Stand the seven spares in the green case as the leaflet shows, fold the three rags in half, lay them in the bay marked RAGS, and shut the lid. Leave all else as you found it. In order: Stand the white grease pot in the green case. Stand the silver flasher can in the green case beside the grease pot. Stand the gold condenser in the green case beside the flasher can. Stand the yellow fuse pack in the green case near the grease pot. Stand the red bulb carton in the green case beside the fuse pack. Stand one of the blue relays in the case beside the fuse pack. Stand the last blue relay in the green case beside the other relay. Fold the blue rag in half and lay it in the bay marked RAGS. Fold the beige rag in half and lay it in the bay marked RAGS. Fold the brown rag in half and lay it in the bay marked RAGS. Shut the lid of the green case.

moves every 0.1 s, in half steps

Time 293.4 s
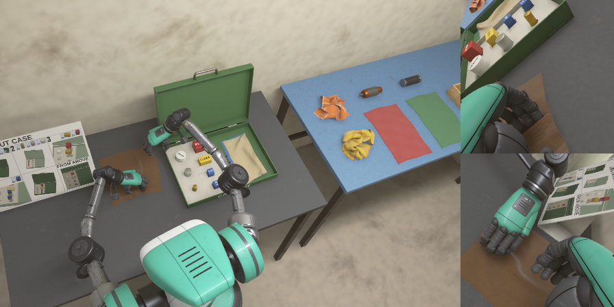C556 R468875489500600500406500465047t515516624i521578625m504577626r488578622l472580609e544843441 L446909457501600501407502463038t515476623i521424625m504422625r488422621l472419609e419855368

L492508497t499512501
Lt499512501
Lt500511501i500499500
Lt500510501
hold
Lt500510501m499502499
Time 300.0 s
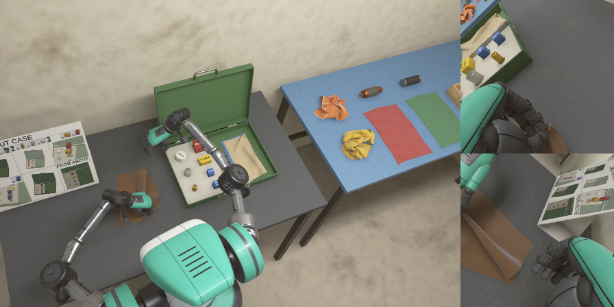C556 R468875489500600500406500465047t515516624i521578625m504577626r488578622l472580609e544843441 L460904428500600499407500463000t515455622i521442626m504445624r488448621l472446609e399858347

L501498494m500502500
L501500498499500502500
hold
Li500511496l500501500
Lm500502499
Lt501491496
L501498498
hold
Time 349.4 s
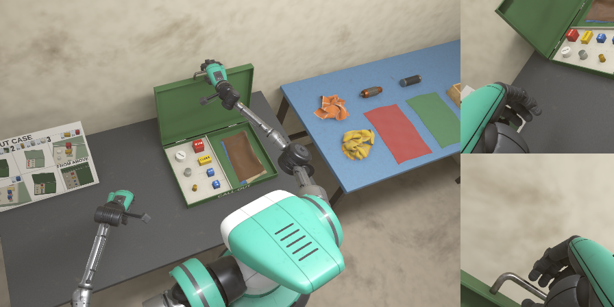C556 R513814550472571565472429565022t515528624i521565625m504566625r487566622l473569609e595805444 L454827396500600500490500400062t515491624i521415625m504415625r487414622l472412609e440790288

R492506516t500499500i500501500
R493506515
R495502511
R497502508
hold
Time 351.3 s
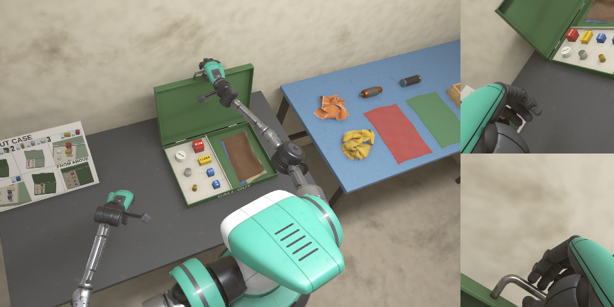C556 R512816554472571565472429565015t515531624i521562625m504561625r487562622l472564609e589804444 L454827396500600500490500400062t515491624i521415625m504415625r487414622l472412609e440790288

Rt500506498i500497499m500499499
Rt500501500i500499500m500499500
Rt500504499i500498500r500495500l500495500
Rt500507498i500497499m500498499
Rt501509497i500495498m500497499r500496500
Rt501509498r500498500l500498500
hold
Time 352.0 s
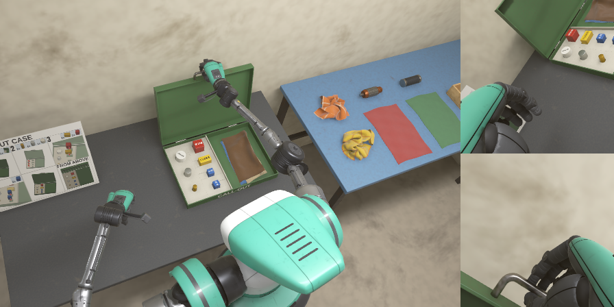C556 R512816554472571565472429565005t515537623i521556623m504558624r487556622l472558610e589804444 L454827396500600500490500400062t515491624i521415625m504415625r487414622l472412609e440790288

hold
Ri500498500m500499500r500498499l500499500
Rt501508497r501497499
Rm500499500l500499500
Rt501509497m500499500l500499500
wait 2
R501496498r500499499
R500496496
R503496492
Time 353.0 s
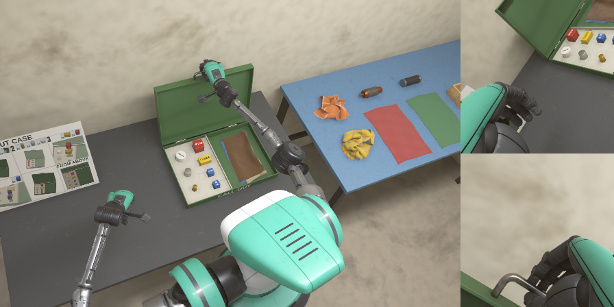C556 R512816554472571565472429565004t516537623i521555624m504556624r488556622l472556610e589804444 L454827396500600500490500400062t515491624i521415625m504415625r487414622l472412609e440790288

R505494489i499498500m500499500
R506494487
R507492485i500497499
R506494487498500499500l500499500
R506494487t501510497r500499500
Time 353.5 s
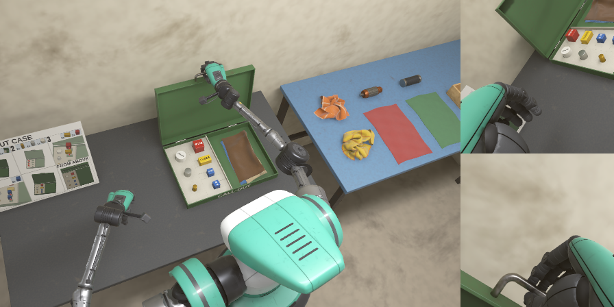C556 R513815551472571565471430565004t516537623i521555624m504556624r488556622l472555610e593805444 L454827396500600500490500400062t515491624i521415625m504415625r487414622l472412609e440790288

R506494487
R504494486
R506494487r500498499
R506494487
R504494486t500509497
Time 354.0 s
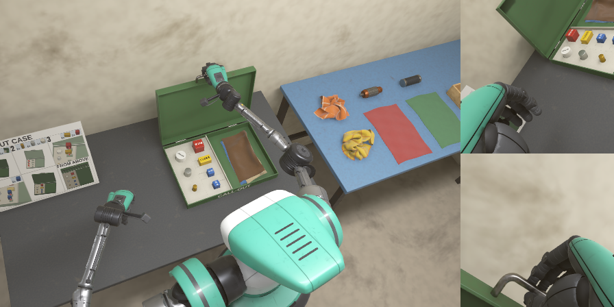C556 R514815549472571564471430565004t516537624i521555624m504556624r487556622l472555609e597807444 L454827396500600500490500400062t515491624i521415625m504415625r487414622l472412609e440790288

R506494487r500499500
R506494487
R506494487
R506494487r500498499e518496502
R506494487
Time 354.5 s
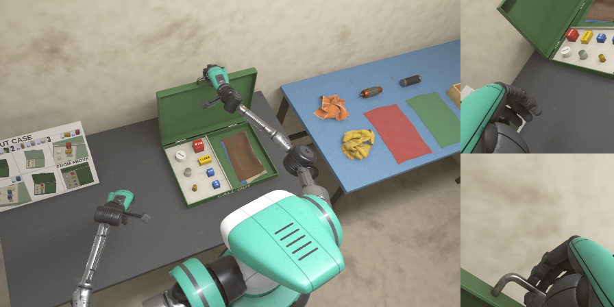C556 R515814546472571564471430565004t515537624i521555624m504556624r487556622l472555609e601807444 L454828396500600500490500400062t515491624i521415625m504415625r487414622l472412609e440790288

R507492485i499497499
R507492485r500499500
R505492484497500501500i500497499
R506494487t501510497
R502496497500500500500
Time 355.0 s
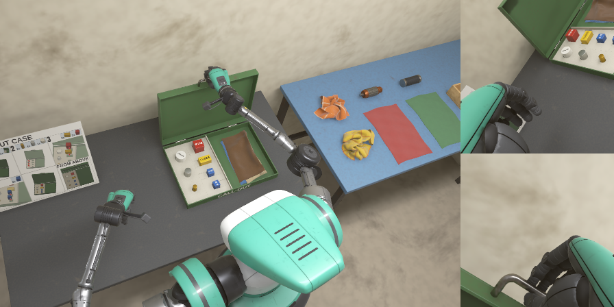C556 R517814543472572564472431566004t515536624i521555624m504556624r487556622l472555609e604807444 L454827396500600500490500400062t515491624i521415625m504415625r487414622l472412609e440790289

R499496502
hold
hold
hold
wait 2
R501498494
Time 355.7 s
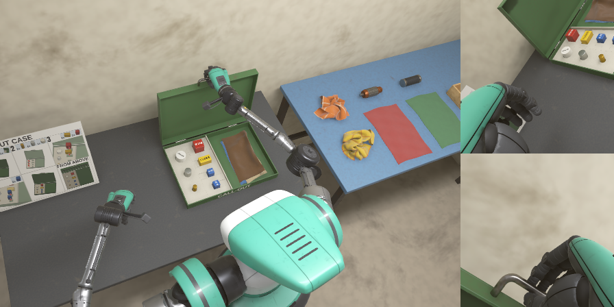C556 R516814544472572564472430566004t516536624i521555624m504556624r487556622l472555609e604807444 L454827396500600500490500400062t515491624i521415625m504415625r487414622l472412609e440790288

R504500490
R507500485
R509498482
R511498474i499496499m500498500r501498499
R513498468
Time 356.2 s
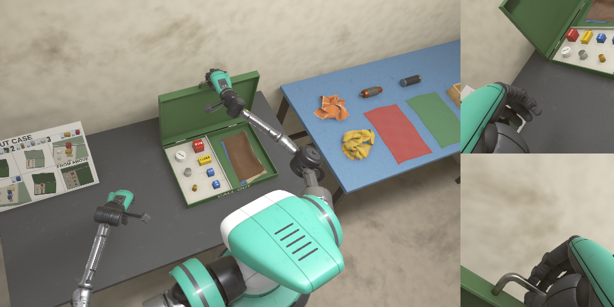C556 R518814539472571564471430566003t516537624i521555624m504555625r487556622l472555609e607809444 L454827396500600500490500400062t515491624i521415625m504415625r487414622l472412609e440790288

R518498459498500499500
R520498453t500510497r500499500l501499500
R522500450i500496499
R522502450498500499500
R522502450r500498499
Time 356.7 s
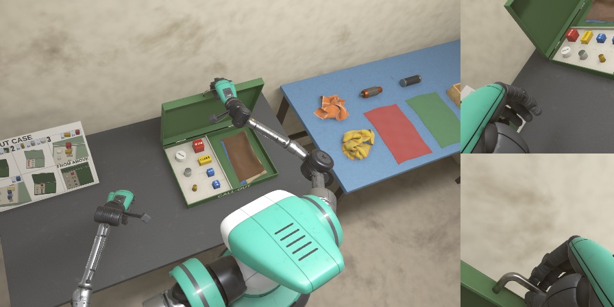C556 R523815529473572564471431566002t515538624i520554625m504555625r487556622l473554610e618811441 L454827396500600500490500400062t515491624i521415625m504415625r487414622l472412609e440790288

R521504452t501509497e541496490
R521504452498500499500i500496498
R522506450
R522508450497500501500r500499500
R521508452
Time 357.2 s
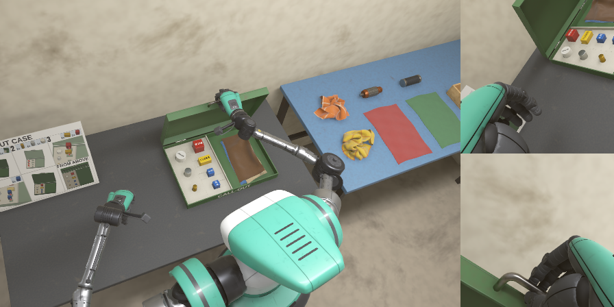C556 R529817515473573563471432567001t515538624i521554624m504555625r487556622l473554609e628811438 L454827396500600500490500400062t515491624i521415625m504415625r487414622l472412609e440790289

R521510452498500499500
R521512452
R521512452498500499500r500498499
R521514452
R521516452498500499500t501510497
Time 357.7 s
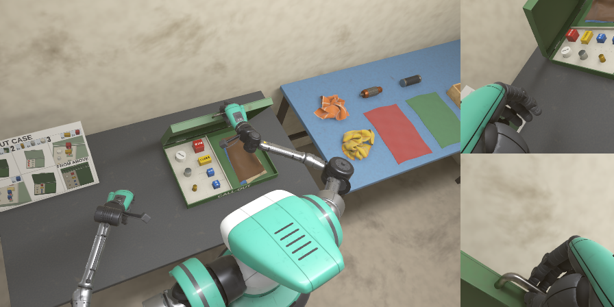C556 R534822504473574562471433568001t515538624i521554624m504554625r487555622l473554609e636811434 L454827396500600500490500400062t515491624i521415625m504415625r487414622l472412609e440790289

R521516452r500499500
R520518453497500498500e529488487
R520520453e526486488
R520520453
R520522453
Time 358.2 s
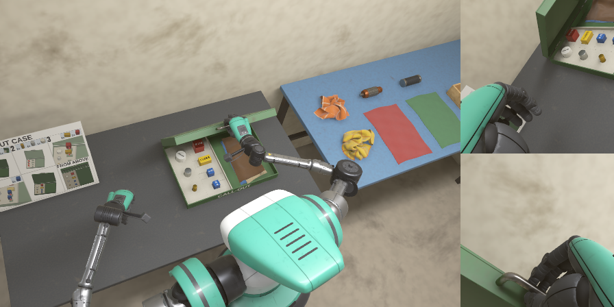C556 R538828493474575561470434569002t515537624i521554624m504554625r487556622l473554609e643809431 L454827396500600500490500400062t515491624i521415625m504415625r487414622l472412609e440790289

R520524456497500501500
R520524456
R519526455
R518528457498500499500
R518530457
